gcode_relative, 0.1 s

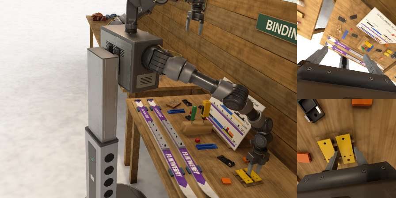R 463 -644 858, -1 0 -100, 97 -26 -1, 46. L 600 105 1429, 0 0 -100, 0 -100 0, 110. Base. Camera -748 -1282 1836, 54 72 -44, 82 -56 8

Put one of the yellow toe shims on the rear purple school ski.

T1 G91 G1 X0.0 Y0.1 Z-1.1
